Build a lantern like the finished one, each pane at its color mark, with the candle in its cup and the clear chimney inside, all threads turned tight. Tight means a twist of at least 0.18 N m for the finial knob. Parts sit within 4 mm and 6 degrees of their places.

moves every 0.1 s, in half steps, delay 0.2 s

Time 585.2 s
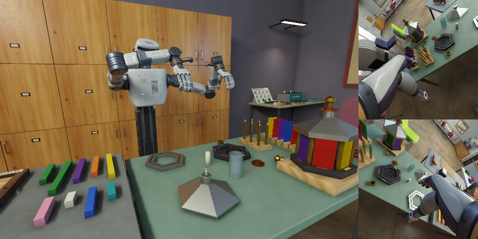C513 R506511486500600500540500408096t515488623i521606624m504606625r487607622l472604602e419475478 L575513552500600500460500592096t515512623i521394624m504394625r487393622l472396602e564523632

hold
B500500497
B500500488
B500500477
B500500465
B500500454
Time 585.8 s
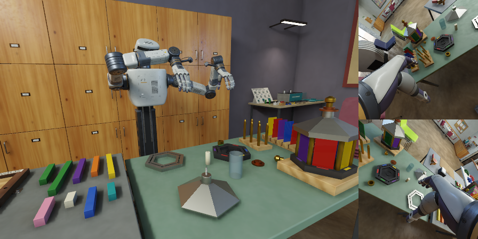C513 R504511485500600500538500408096t515488623i521606624m504606625r487607622l472604602e417475479 L575513549500600500462500592096t515512623i521394624m504394625r487393622l472396602e565523630

B500500444
B500500436
B500500429
B500500424
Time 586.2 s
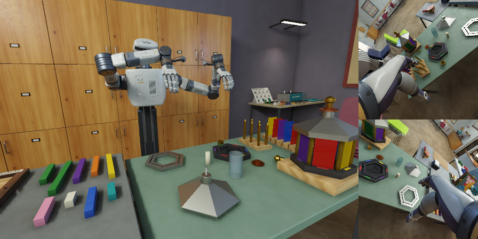C513 R485511474500600500522500403096t515488623i521606624m504606625r487607622l472604602e398475483 L565513525500600500478500597096t515512623i521394624m504394625r487393622l472396602e569523606

B500500421
B500500421
B500500420
B500500422
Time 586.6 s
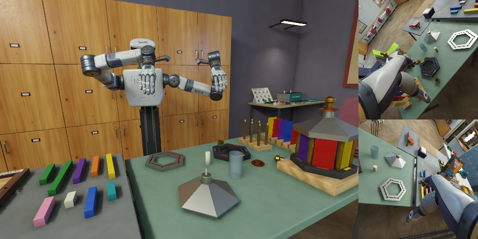C513 R456511465500600500500500400096t515488623i521606624m504606625r487607622l472604602e373475493 L546513496500600501501499600096t515512623i521394624m504394625r487393622l472396602e568523574

B500500428
B500500434
B500500441
B500500450
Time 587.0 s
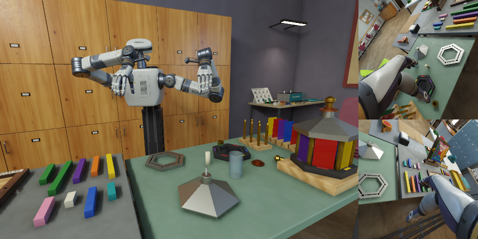C513 R428511463500600500478500403096t515488623i521606624m504606625r487607622l472604602e353475508 L522513474500600501522499597096t515512623i521394624m504394625r487393622l472396602e561523544

B500500460
B500500471
B500500483
hold
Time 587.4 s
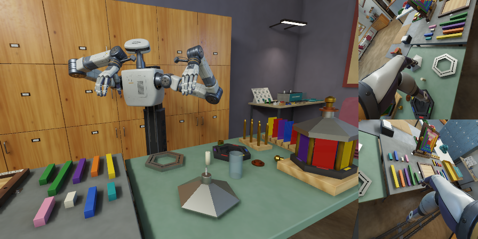C513 R411511464500600500466500406096t515488623i521606624m504606625r487607622l472604602e343475519 L507513463500600500534500594096t515512623i521394624m504394625r487393622l472396602e554523529

hold
B500500500
Lm500503500
Li498500500m500520498r500513502l500503502
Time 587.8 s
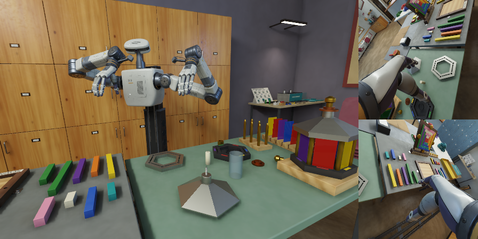C513 R410511464500600500465500406096t515488623i521606624m504606625r487607622l472604602e342475520 L506513462500600500535500594096t515512623i521394624m504394625r487393622l472396602e553523527

Li496500500m500547483r501546492l502524507
Li495500500m502556459r502561468l506556494
Lm502539454r502550450l507561465
Li498500500m502515467r501520456l504538454
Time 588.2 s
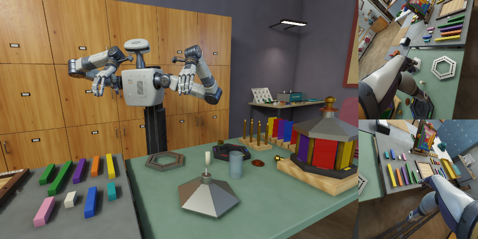C513 R410511464500600500465500406096t515488623i521606624m504606625r487607622l472604602e342475520 L505513462500600500535500594079t515512623i517394624m504441608r488439613l474424609e553523527

Lr501504475l501510464
Ll500500488
Lt500498501i500502501r501500496l501499495
R479504503 L514512495500490500500t500488501i500511501
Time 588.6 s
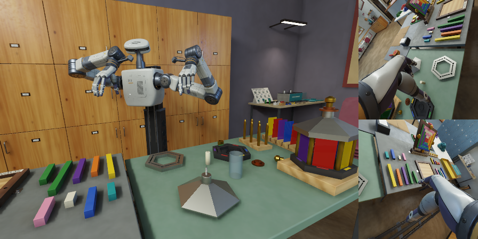C513 R410511464500600500465500406096t515488623i521606624m504606625r487607622l472604602e342475520 L505513462500600500535500594072t515512623i516395624m506456575r490460568l478462562e553523527

R447508507 L535530485500478500500r500500499
R412512509 L551546479500466500500t500487501i499513498
R393512513 L558550475500460500500i499513488
R382514515e406516554 L561554475500458500500t500497498i501515483
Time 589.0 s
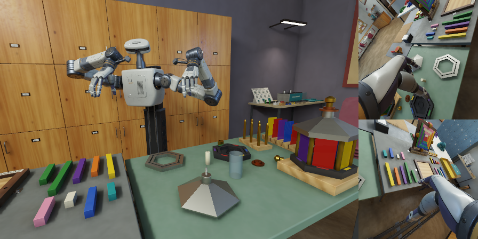C513 R402512465500600500465500406096t515488623i521606624m504606625r487607622l472604602e335477523 L511518460500600500524500597053t515499626i515407625m506456575r490460566l479461560e552528529

R380516516 L562554474500458500500t500494493i501511486
R382516515 L562554474501458499500t500490485i501503493
R382516515 L564554472500458497500t500489483i500503498
R382516515 L562554474499458499500t500490488
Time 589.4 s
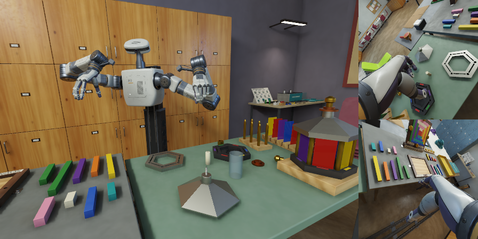C513 R379515468500600500465500406096t515488623i521606624m504606625r487607622l472604602e316481534 L523528455499600500496500600036t516490619i516423608m506456575r490460566l479461560e550535534

R380518516e431520578 L562554474499458499500t500499503i501506499m500500499l500500499
R382516515e436518581 L564554475500458500500t499504503i500501500
R380516513e443516583 L564554472500458500500t500498498
R380516513 L562556474500458500500t501490493i501505498m500500498r500500498l500499498
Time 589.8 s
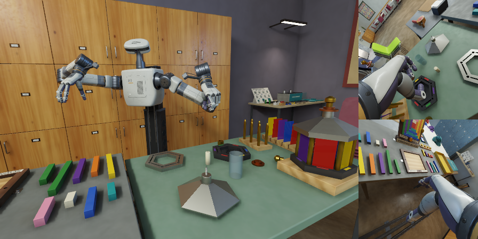C513 R356518471500600500465500406096t515488623i521606624m504606625r487607622l472604602e302485549 L535539450500600500468500595028t516485612i517427607m506456574r490460566l479461559e549538537

R380516513 L562556474500458497500t502483493i502511496m500500497r500500497l501500497e500502503
R382514515 L562554474500458497500t501501499i500498501m500501500r500500499l501500500
R382516515 L562554474499458499500t500505500m500500502r500500502l500500502
R397514514 L562554474500458500500r500500502l500500502
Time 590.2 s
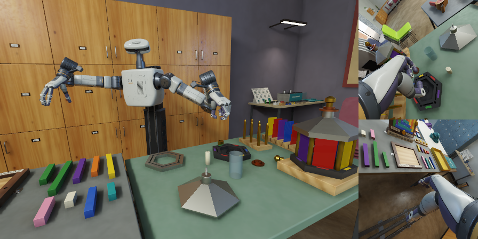C513 R332521474500600500465500406096t515488623i521606624m504606625r487607622l472604602e294489564 L547549445500600501443499582013t517473605i518433605m506456572r490460564l479461557e549539537

R416512511 L562554474500458500500m500500501
R447508507 L564554472499458499500
R477502502 L561554472499458499500
L562554474500458500500t500500501e493492466
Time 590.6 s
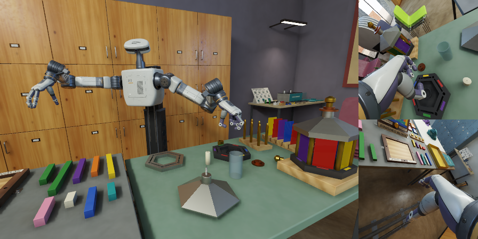C513 R316523476500600500465500406096t515488623i521606624m504606625r487607622l472604602e291492572 L558558440499600500425499566025t517480606i517425608m506456574r490460566l479461559e548539535

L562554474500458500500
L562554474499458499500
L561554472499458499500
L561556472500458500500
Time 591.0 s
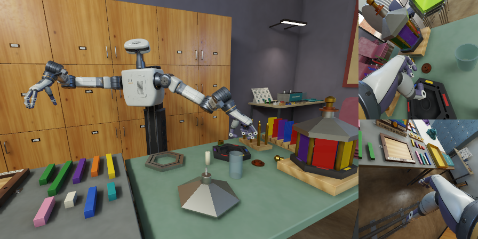C513 R315523476500600500465500406096t515488623i521606624m504606625r487607622l472604602e290492574 L572570434499600500408499539025t516481607i517425608m506457574r490460566l479461559e546538526

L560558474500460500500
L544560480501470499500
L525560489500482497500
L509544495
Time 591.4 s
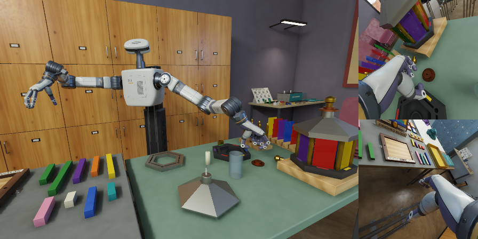C513 R315523476500600500465500406096t515488623i521606624m504606625r487607622l472604602e290492574 L582580430499600500401499516025t516481607i517425608m506457574r490460566l479461559e541538517

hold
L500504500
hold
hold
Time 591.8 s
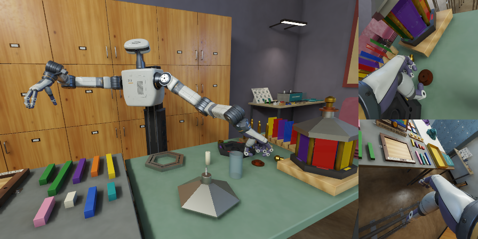C513 R315523476500600500465500406096t515488623i521606624m504606625r487607622l472604602e290492574 L584587429500600500401500511025t516481607i517425608m506457574r490460566l479461559e537539513

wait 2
L502502493
L503506489
L503512489499500501500
L502520493
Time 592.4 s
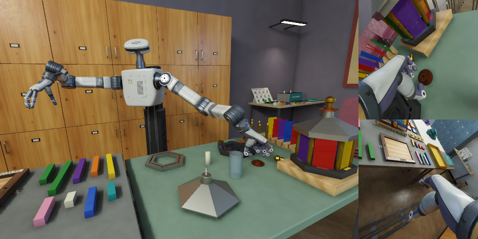C513 R315523476500600500465500406096t515488623i521606624m504606625r487607622l472604602e290492574 L585587428500600500401500511025t516481607i517425608m506457574r490460566l479461559e536539512

L500524497
L500524500
L500520500
L500516500
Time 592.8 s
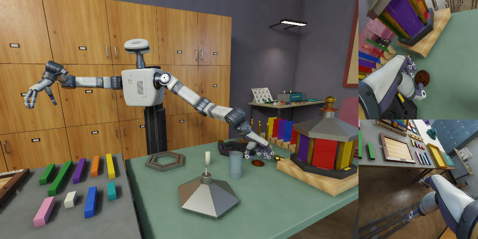C513 R315523476500600500465500406096t515488623i521606624m504606625r487607622l472604602e290492574 L585591427500600499401500511025t516481607i517425608m506457574r490460566l479461559e535540510

hold
hold
hold
L500502500t500496500i500505500
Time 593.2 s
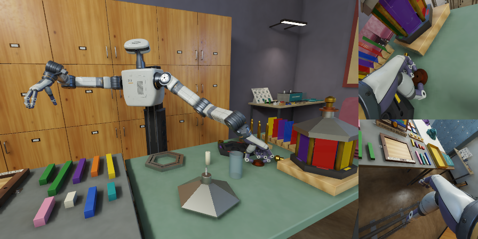C513 R315523476500600500465500406096t515488623i521606624m504606625r487607622l472604602e290492574 L585593427500600499401500511025t516481607i517426608m506457574r490460566l479461559e534540510

hold
Li500505500
Lt501497499i501505500
Li501505500
Lt500502500i501505500
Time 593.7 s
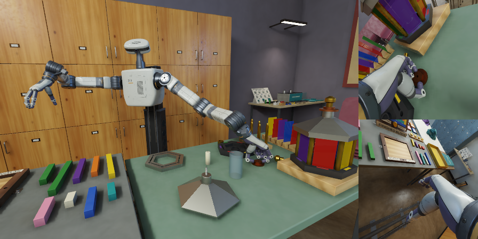C513 R315523476500600500465500406096t515488623i521606624m504606625r487607622l472604602e290492574 L585593427500600499401500511018t516477607i517431608m506457574r490460566l479461559e534540510

Lt500500499i500501499
Lt500496499i500502499m500500498r500500498l500500498
Lt500493498i500503498m500500497r500500497
Lm500500497l501500497
